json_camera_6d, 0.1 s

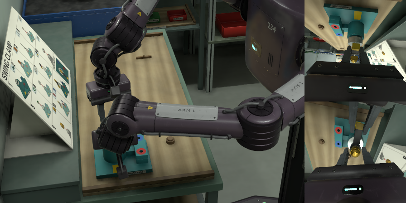R -113 46 1387, 3 81 59, -92 25 -30, 39. L -103 99 1351, -10 8 99, -99 11 -11, 22. Base. Camera 1010, -3 -81 -58
{"right": {"position": [-0.113, 0.046, 1.387], "rotation": [0.390, 0.530, -0.753, -0.920, 0.252, -0.299], "gripper": 0.039}, "left": {"position": [-0.103, 0.099, 1.351], "rotation": [0.119, 0.990, -0.070, -0.988, 0.111, -0.106], "gripper": 0.022}, "base": [0.000, 0.000, 0.000]}

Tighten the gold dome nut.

{"right": {"position": [-0.113, 0.045, 1.387], "rotation": [0.760, 0.358, -0.543, -0.649, 0.468, -0.600], "gripper": 0.000}, "left": {"position": [-0.103, 0.099, 1.350], "rotation": [0.119, 0.990, -0.071, -0.988, 0.111, -0.106], "gripper": 0.022}, "base": [0.000, 0.000, 0.000]}
